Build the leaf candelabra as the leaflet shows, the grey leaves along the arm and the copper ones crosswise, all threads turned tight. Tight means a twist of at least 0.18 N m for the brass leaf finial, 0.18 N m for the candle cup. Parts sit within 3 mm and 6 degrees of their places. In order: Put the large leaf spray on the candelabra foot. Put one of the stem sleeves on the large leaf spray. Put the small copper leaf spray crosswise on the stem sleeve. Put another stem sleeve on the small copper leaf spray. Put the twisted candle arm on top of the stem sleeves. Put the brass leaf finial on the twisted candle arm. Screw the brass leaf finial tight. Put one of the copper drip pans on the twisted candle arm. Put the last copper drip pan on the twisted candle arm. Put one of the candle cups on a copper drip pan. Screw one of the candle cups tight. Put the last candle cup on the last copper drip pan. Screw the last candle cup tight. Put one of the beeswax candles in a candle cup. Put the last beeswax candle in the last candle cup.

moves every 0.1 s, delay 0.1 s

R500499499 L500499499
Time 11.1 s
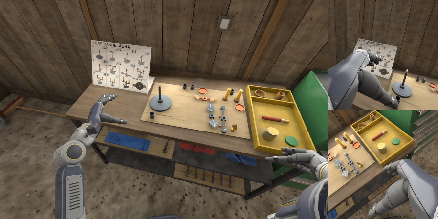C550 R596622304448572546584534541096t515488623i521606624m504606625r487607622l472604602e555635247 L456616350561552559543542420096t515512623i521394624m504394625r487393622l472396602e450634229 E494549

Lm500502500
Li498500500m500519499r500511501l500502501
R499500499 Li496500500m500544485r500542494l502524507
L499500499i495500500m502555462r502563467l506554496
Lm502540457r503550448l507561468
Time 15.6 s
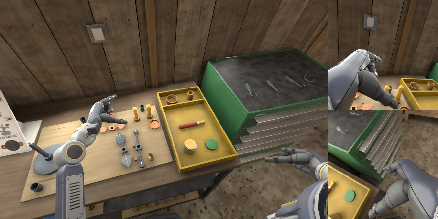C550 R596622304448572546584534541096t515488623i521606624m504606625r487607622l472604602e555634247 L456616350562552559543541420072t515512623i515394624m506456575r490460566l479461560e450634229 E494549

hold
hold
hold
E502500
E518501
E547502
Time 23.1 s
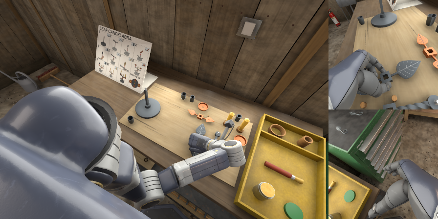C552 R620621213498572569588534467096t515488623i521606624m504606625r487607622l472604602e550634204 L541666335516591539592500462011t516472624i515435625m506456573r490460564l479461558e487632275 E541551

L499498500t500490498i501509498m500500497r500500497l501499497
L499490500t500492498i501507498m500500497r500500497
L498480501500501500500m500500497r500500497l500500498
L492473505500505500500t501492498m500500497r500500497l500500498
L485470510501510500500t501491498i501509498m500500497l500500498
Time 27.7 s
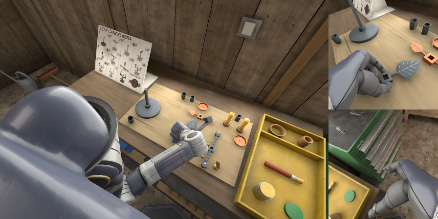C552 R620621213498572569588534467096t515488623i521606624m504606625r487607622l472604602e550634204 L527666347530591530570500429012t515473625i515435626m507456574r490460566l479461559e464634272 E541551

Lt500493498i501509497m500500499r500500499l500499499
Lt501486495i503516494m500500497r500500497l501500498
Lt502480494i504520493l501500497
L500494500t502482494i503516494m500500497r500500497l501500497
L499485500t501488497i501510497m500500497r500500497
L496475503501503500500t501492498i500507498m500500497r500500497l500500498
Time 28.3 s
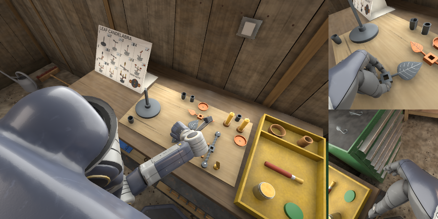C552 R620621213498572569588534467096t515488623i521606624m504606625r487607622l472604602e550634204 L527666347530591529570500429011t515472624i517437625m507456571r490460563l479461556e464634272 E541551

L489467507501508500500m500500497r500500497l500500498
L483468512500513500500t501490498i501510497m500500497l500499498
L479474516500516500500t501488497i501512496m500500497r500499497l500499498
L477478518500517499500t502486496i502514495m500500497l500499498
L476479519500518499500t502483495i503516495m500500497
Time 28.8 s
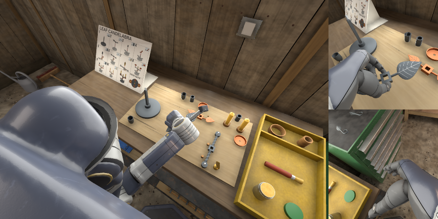C552 R620621213498572569588534467096t515488623i521606624m504606625r487607622l472604602e550634204 L521651352535591524556500417011t515473624i515436625m507456566r490460559l479460553e461633270 E541551

L477479519500519500500t502481494i503517494r500499499l500499499
L477479518501518500500t502481494i503518494m500499498l500499499
L477479518501518500500
L477479518500518500500r499499499
L478479518501518500500
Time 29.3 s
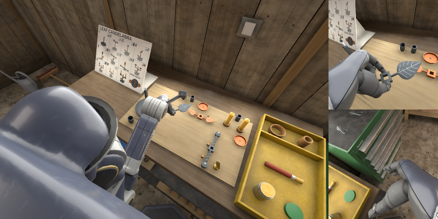C552 R620621213498572569588534467096t515488623i521606624m504606625r487607622l472604602e550634204 L509640362541590510525499403011t515472624i516437625m507455563r490458557l478459551e466634269 E541551

L478480518501519501500
L478481518500519501500
L478480518500518500500
L477481518501518500500
L477482519501519500500e513479556
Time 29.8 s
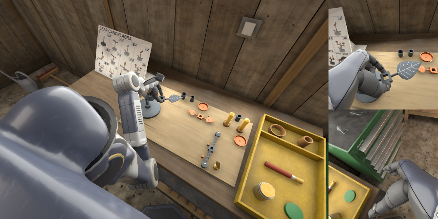C552 R620621213498572569588534467096t515488623i521606624m504606625r487607622l472604602e550634204 L497629372542590496490500400011t515472624i516436625m507455563r490458556l478459551e485631290 E541551

L476483519500518500500
L476485519500518500500
L476489519500518501500
L476494520500517501500
L480501516501513500500
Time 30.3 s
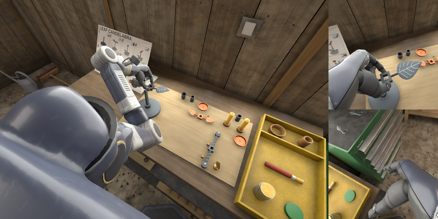C552 R620621212498572569588534467096t515488623i521606624m504606625r487607622l472604602e550634204 L484621382538590481456500410011t515472624i516436625m507455563r490458556l478459551e485618318 E541551

L488509508501508500500
L496510503
L499505500
L500500498500500500500
hold
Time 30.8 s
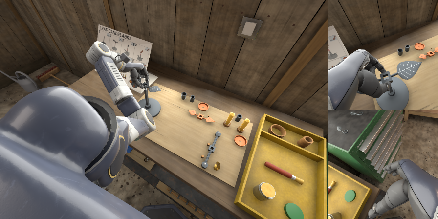C552 R620621212498572569588534467096t515488623i521606624m504606625r487607622l472604602e550634204 L478624387535591476444500417011t515472624i516436625m507455563r490458556l478459551e479615324 E541551

hold
hold
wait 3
L500502499500499500500
L501506500499498500500t503482494r500499499
L500509500
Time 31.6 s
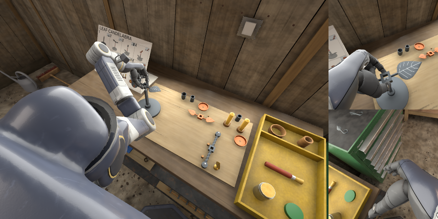C552 R620621212498572569588534467096t515488623i521606624m504606625r487607622l472604602e550634204 L478625387535591476444500417011t515472624i516436625m507455563r490458556l478459551e479615323 E541551

L500511500
L500512499
L500512498
L500517499
L500524499
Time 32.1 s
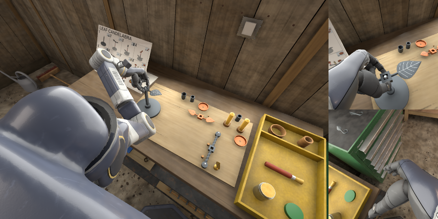C552 R620621212498572569588534467096t515488623i521606624m504606625r487607622l472604602e550634204 L478631387535590476445499416011t516471624i516436625m507455563r490457556l478459551e479617321 E541551

L500532499
L500538499
L500538498
L500533498
L500523499
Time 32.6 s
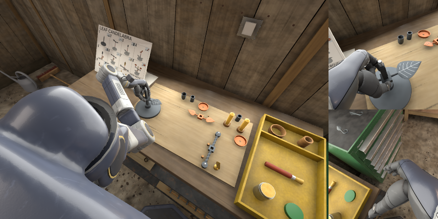C552 R620621212498572569588534467096t515488623i521606624m504606625r487607622l472604602e550634204 L478650387536590476445499416011t516472624i516436625m507455563r490457556l478459551e479622315 E541551

L500514499
hold
L500500498
hold
hold
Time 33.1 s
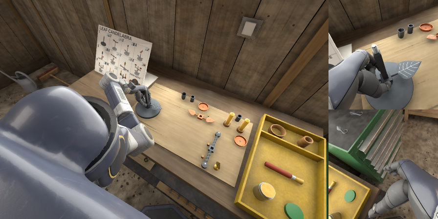C552 R620621212498572569588534467096t515488623i521606624m504606625r487607622l472604602e550634204 L478657387536590476445499416011t516471624i516436625m507455563r490457556l478459551e478623313 E541551

L500499499t501491498i501510497
Lt500501500i500501500
Lt500501500i500498500
Lt500502500i500497500
Lt500503500i500496500
Lt500508500i500492500m500501503r500501502l500501502
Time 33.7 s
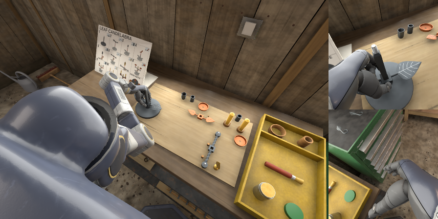C552 R620621212498572569588534467096t515488623i521606624m504606625r487607622l472604602e550634204 L478657387536590476445499416015t515474624i515434625m507455563r490457556l478459551e478623313 E541551

Lt500509500i500491500m500501507r501503503l501503503
Lt500506500m500502507r500502506l501502505
Lm499501507r500501504
Lm499500505
L497494500r500500502l500500502
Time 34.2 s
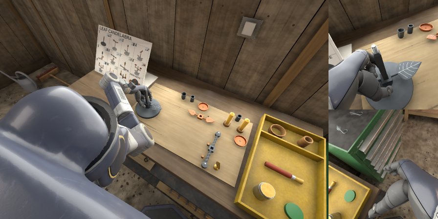C552 R620621212498572569588534467096t515488623i521606624m504606625r487607622l472604602e550634204 L478657387536590476445499416027t515483624i515424625m506457572r490460561l479461556e478623313 E541551

L494484503r500500502
L490473506m500500501r500500502l500500502
L488464508r500500502
L488459509r500500502l501500502e498483523
L490456508r500500502
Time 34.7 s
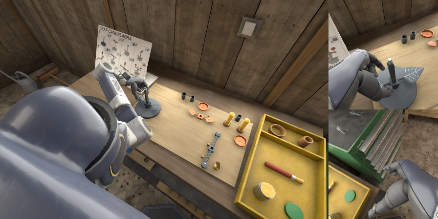C552 R620621212498572569588534467096t515488623i521606624m504606625r487607622l472604602e550634204 L474644391536590476445499416028t515483624i515424625m506457574r490460564l478461558e477619318 E541551

L497455506500499500500
L506454504500498500500
L521460500500498500500
L536472494500497500500
L546484489500496500500
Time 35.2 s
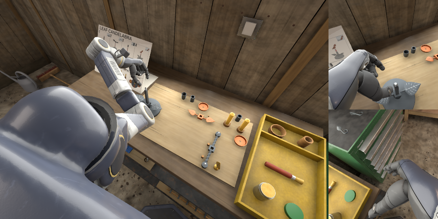C552 R620621212498572569588534467096t515488623i521606624m504606625r487607622l472604602e551634204 L478621393536591478448500415028t515483624i515424625m506457574r490460566l479461560e479611327 E541551

L550492488500496500500
L550499488500497500500
L549504488500497500500
L549508488500496499500
L549511488501496499500
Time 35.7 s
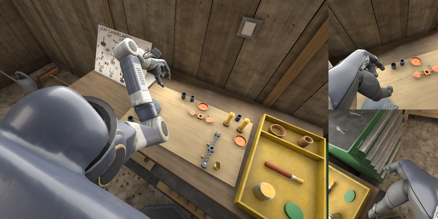C552 R620621212498572569588534467096t515488623i521606624m504606625r487607622l472604602e550634204 L506620387537591480454499411028t515483624i515424625m506457574r490460566l479461560e491617317 E541551

L549512488501496500500
L548512488500496500500
L548513488500497500500e512506477
L548513489500497500500
L548513489500496500500
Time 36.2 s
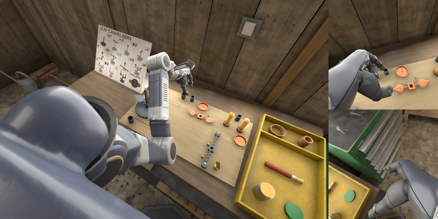C552 R620621212498572569588534467096t515488623i521606624m504606625r487607622l472604602e550634204 L533627381538591483460500408028t515483624i515424625m506457574r490460566l479461560e498622303 E541551

L548512489501496500500
L548512488501496500500
L548512488500496500500
L548512489501497500500
L548512489501497500500
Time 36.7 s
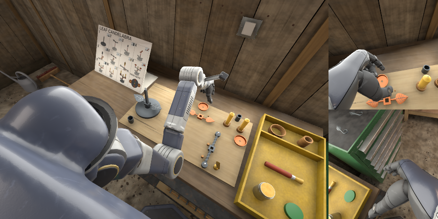C552 R620621212498572569588534467096t515488623i521606624m504606625r487607622l472604602e550634204 L561634375539591486467499405028t515483624i515424625m506457574r490460566l479461560e503623295 E541551

L548513488500496500500
L548512489501496500500
L544516490501496500500
L538522491
L529524492
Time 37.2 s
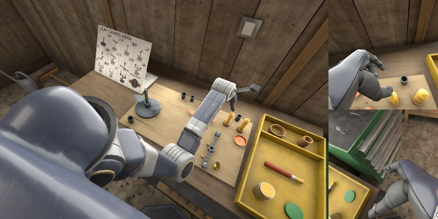C552 R620621212498572569588534467096t515488623i521606624m504606625r487607622l472604602e550634204 L587643370539591489474500404028t515483624i515424625m506457574r490460566l479461560e510619292 E541551

L517521495500499500500
L506515498
hold
L498501500
hold
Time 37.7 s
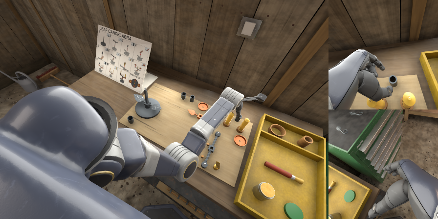C552 R620621212498572569588534467096t515488623i521606624m504606625r487607622l472604602e550634204 L594651368539591490475500403028t515483624i515424625m506457574r490460566l479461560e513618292 E541551

hold
hold
hold
L498499500
L498499501
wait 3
L502507498
